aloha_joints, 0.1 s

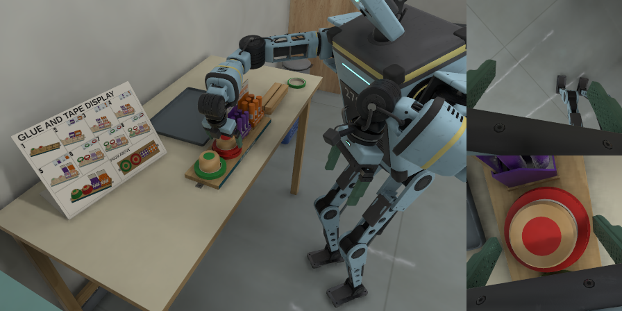R joints 108 19 -100 70 93 -100 6, 530 -174 70, -26 -26 -93, -71 70 0, 110. L joints 125 73 -77 125 99 -102 -134, 395 341 286, 20 1 -98, -12 -99 -3, 110. Torso joints 455. Base. Camera 779 807 833, -21 -74 -64, -96 29 -3
[2.183, 1.271, -1.350, 2.179, 1.735, -1.787, -2.337, 1.00, 1.883, 0.337, -1.748, 1.223, 1.632, -1.751, 0.098, 1.00, 0.455, 0.000, 0.000, 0.000]

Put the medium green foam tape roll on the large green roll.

[2.180, 1.271, -1.353, 2.178, 1.733, -1.784, -2.338, 1.00, 1.940, 0.342, -1.745, 1.224, 1.673, -1.791, 0.088, 0.94, 0.456, 0.000, 0.000, 0.000]
